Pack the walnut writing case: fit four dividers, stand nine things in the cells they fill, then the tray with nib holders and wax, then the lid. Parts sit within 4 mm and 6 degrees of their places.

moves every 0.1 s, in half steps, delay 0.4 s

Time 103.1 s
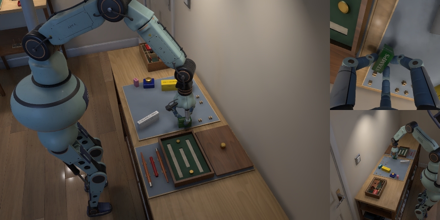C542 R511727484501600499479501598025t500475646i514511644m486511644e451603500

R497448511t500507498m501496499
R495456530t500506498i501497499m500497499
R488470556t500505498i502498500m499497500
R484486583t500505498m498498500
R482496600501498502500m499497500
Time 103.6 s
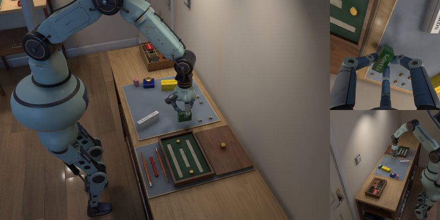C542 R511717484501600499479501598026t500474646i514512644m486512644e448597501

R479500603t500506498i499496499m501496499
R479498603500498500500t500508497i497496498m503495498
R479500603500498500500
R478500606t500509497i497495499
R478500606501498502500
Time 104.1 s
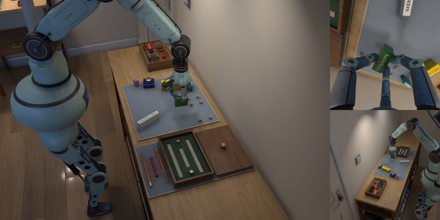C542 R507712507500600499478501598027t500474646i515512644m485512644e443589513

R480500605
R480500605502498499500
R480500605502498499500t500507498i500496499m501496499
R478500606t500505498i501497499m499497500
R480500605501498502500t500505499i502498500m498498501
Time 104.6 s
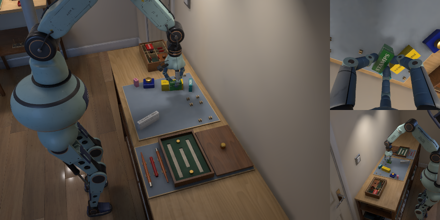C542 R501712536500600499477501597026t500475646i514512644m486512644e440587528

R481500602t500504499i503498501
R480500605502498499500
R478500606502498499500m498498500
R479498603t500503499i502499500m497498500
R480500605501498502500i503499500
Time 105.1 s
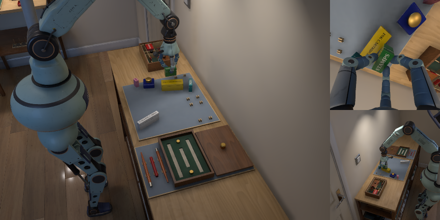C542 R496711562500600499475501597027t500474647i515512644m485512645e438587539

R480500605t500502499m497499501
R480500605502498499500
R480500605t500504498i498497499m501498499
R480500605502498499500t500507498i494496498m505496498
R482500604t500508498i492496497m507495497
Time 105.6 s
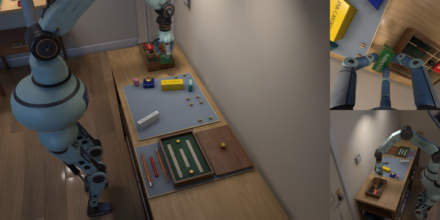C542 R491711591500600499474501597030t500474647i517513645m483512645e435592554

R481502602501498502500t500509497i492495496m508495496
R482508591i496496498m505496498
R487514570502498499500t500506498i500497500m501497499
R492514545t500504499i503498501m498498501
R495508521t500503499i504498501m497498501
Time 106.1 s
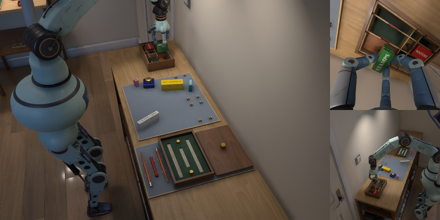C542 R485712623500600499472501596026t500475647i514512644m486512645e431603572

Rt500503499i504499501m496498501
Rt500502499
Ri503499501m496499501
R502502499t500501500i503499501
R502506499496500500500
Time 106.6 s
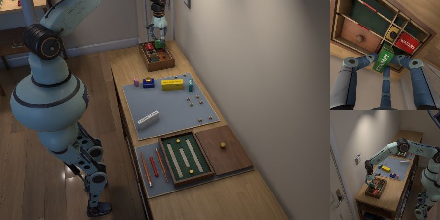C542 R482714634500600500471500596027t500474647i515512645m485513645e430610577

R500512500496502500500
R500520500497502499500i502499500
R500520500t500502499m498500500
R500510500
R500502500
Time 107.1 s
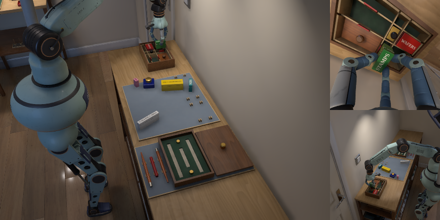C542 R483715633500600498472502596032t500473647i519513646m482513646e430611578

Rt500502499i498498499m502498499
Rt500505498i493497497m507496497
Rt500507498i491496496m509495496
R500502500503500501500t500508497i491496496m509495496
R500506500505502502500i495496498m505496498
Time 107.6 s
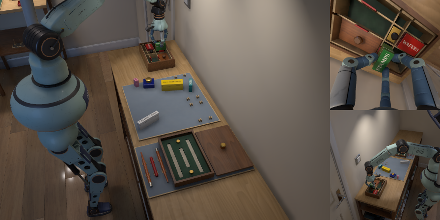C542 R483718633501600498472503596033t500474647i520513646m481513646e430613579

R499508498507502501500i500496500m501495500
R502512499t500506498i502496500m499496500
R500522500t500505499i503497501m498497501
R500524500t500504499i504498501m497498500
R500514500t500503499i504499501m496498501
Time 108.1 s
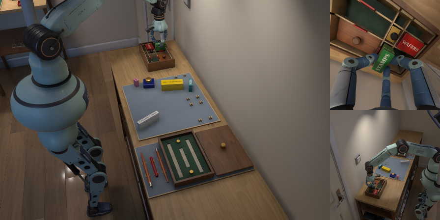C542 R482719633500600500473500596025t500475646i513512644m487512644e431613578

Rm496498501
Rt500502499i503499501m496499501
Ri503499501
Rt500501500i501500500m499500500
Rt500501500i499500499m501500499
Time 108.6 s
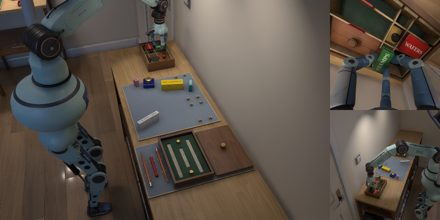C542 R483723633500600502473499596028t500474647i516513645m484512645e432615578

Rt500498500i501501499m500501499
Rt500496500i503502500m497502500
Rt500494500i506503501m493503501
Rt500497500i506502501m493502501
Ri505501501m494501501
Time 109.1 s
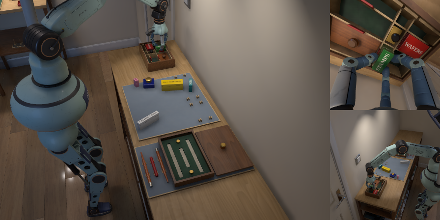C542 R483723633500600502473499596031t500473647i518513645m483513645e432615578

Ri504500501
Rt500501499
Rm498500500
hold
Rm498500500
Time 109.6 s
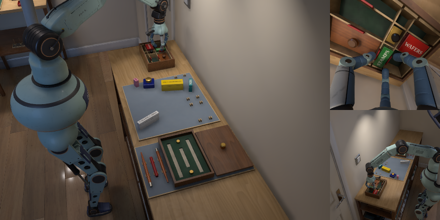C542 R483723633500600502473499596044t500468647i524516646m476515646e432615578

Rm497500501
R500498500t500498501i503501500m495502501
R500496500m494502501
R500492500m494502501
R503486501t500499500m494502501
R503484501m495502501
R500490500m500500499
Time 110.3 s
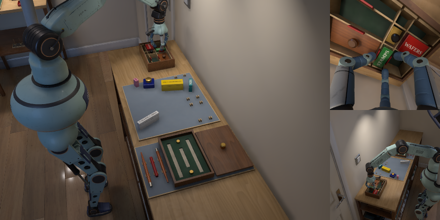C542 R482723633500600501473499596047t500468647i528516647m474516646e432615578

Rm502499500
hold
Rm502499500
R503496492t500491500i508505500m493504500
R506486472500502500500t500489500i509505500m492505500
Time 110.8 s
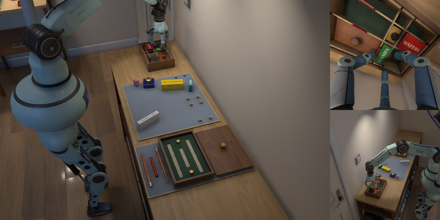C542 R483720633500600501473499596052t500467647i529516647m469517647e431613578

R511480447500504500500
R515488420500506500500
R520496399498508501500
R521498392498508501500
R522500391498508501500
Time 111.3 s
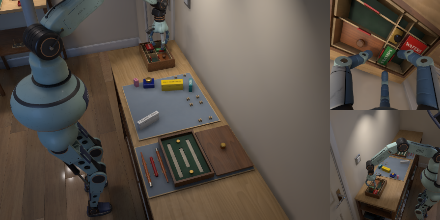C542 R483718629500600502474499597066t500459647i535520647m465520647e431611576

R521500392497508499500
R521500392497508499500
R522498391500508500500
R522500391500508500500
R522500394497508499500
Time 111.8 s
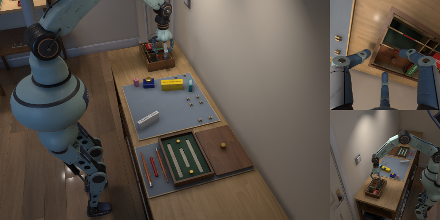C542 R489717599500600501482499598071t500456647i537521647m463521647e436597560

R520500395497508499500
R521502397498506501500
R518508405498506501500
R515518429497506499500
R508520455
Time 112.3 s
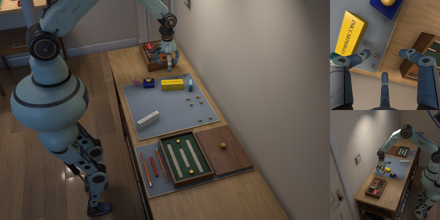C542 R495717572501600501489499599071t500456647i537521647m463521647e439592548

R503512480500502500500
hold
hold
R501514502
R503526501
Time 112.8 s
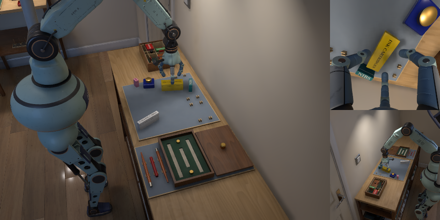C542 R499721552501600500493500600071t500456647i537521647m463521647e442592537

R503530501
R500528500
R500518500
R500506500
hold
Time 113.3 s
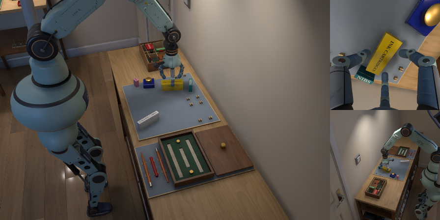C542 R499724552501600500493500600071t500456647i537521647m463521647e444594537

hold
Rt500506500i495498500m505497500
hold
Ri495497500m505497500
Rt500506500i495497500m505497500
Rt500502499i498498499m503499499
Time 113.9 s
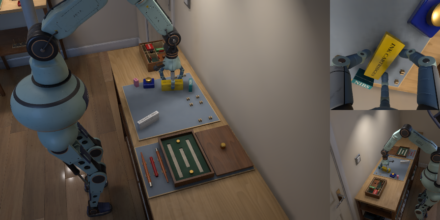C542 R499728552501600500493500600071t500456647i537521647m463521647e446597538

Rt500506498i493496498m508496497
Rt500509497i489494496m511493496
Rt500511497i488493496m512492496
Ri491494497m509493497
Rt500512497i495494499m508492497
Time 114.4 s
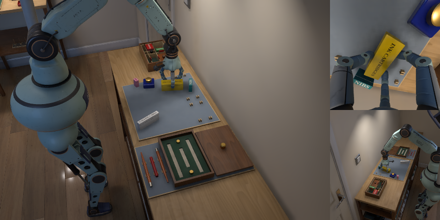C542 R499727552501600500493500600056t500464647i531518647m469518647e446597538

Rt500511498i497494499m505493498
Rt500510498i499494500m504493499
Rt500508498i501495499m501494499
R500496500t500505499i504497501m498496500
R500478500t500504499i505498501m497497500
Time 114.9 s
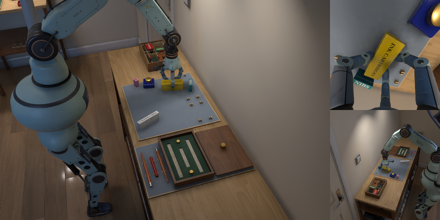C542 R499728552501600500493500600046t500465646i524516645m476516645e446597538

R500458500t500504499i504499501m497498500
R500444500t500503499i504500500m497498500
R499444503500502500500m497499500
R496452513500510500500i502498500m498498500
R490462528500518500500t500508498i497495499m502495499
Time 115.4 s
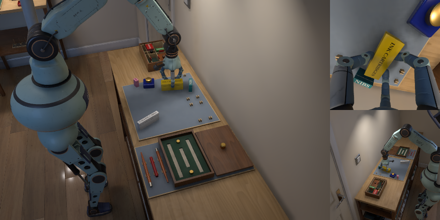C542 R499724552501600500493500600049t500465647i526516646m475516646e444594537

R485478544500528500500t500511497i493492498m506492498
R480492553499534503500t500512497i491492497m508492497
R479498558501538502500t500511497i493493497m506493497
R479500558500538500500t500509498i497494499m503494499
R478500557500538500500t500507498i500496499m500496499
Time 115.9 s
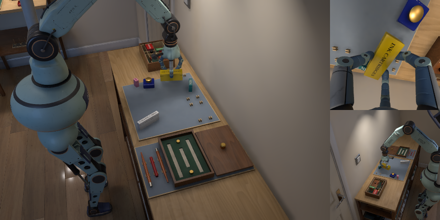C542 R497712557502600500503500600050t500465647i528517646m473516646e438587539

R478500557500538500500t500505499i502497500m498497500
R479500558500540500500i502498500m498498500
R479500558500538500500t500505499
R478500557503538501500t500506499i500496500m500497500
R478500557503538501500t500507498i499496499m501496499
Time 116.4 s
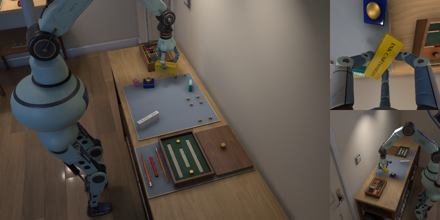C542 R492711571501600500535500594048t500465647i527516646m474516646e435587545

R480500558500538500500
R479500558500538500500t500506498i500496499m500497500
R479500558500540500500i501497500m499497500
R479500558500540500500i500496500m500496500
R478500557502538499500t500510498i498495499m502495499
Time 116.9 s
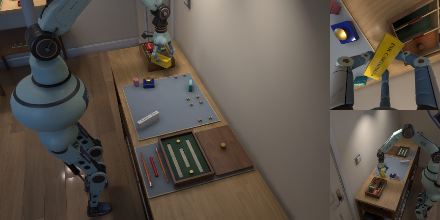C542 R486711587501600500566499575050t500465647i527516646m473516646e432588553

R479500556502536499500t500510497i497494498m503494498
R484508547500530500500t500509498i498494499m502494499
R488518533501522502500t500507498i500495499m500495499
R493514517503512501500i500496500m499496500
R498504505502504499500t500506499i501497500m499497500
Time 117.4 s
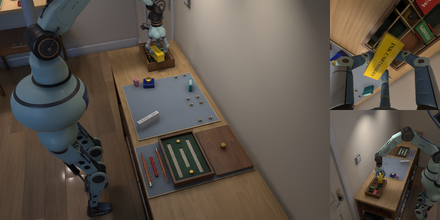C542 R480712603501600500589499545049t500465647i527516646m474516646e429591561

hold
hold
R500504500501498502500t500505499
R500510500504498503500i501498500m499498500
R500518500t500504499i502499500m498499500
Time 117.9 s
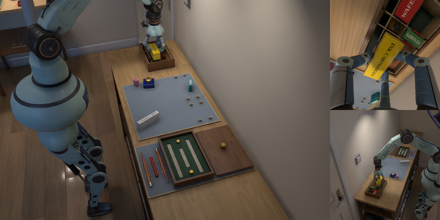C542 R477714611501600501596499529050t500465647i527516646m473516646e428594566

R500520500t500503499
R500512500i502500500m498499500
R502504499t500504499i501498500m499498500
Rt500508498i497496499m503496499
R500500500t500510497i494493498m506494498
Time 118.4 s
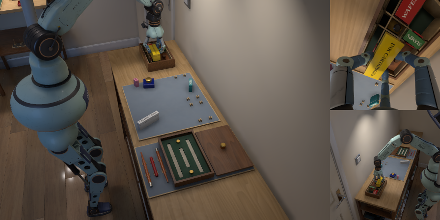C542 R477717611500600502595499530051t500464647i528517646m473516646e430596566

hold
R499504498t500508498i497495498m503495498
R500508496504500498500t500506498i499496499m501496499
R500512496t500505499i501497500m499497500
R499518498502500499500
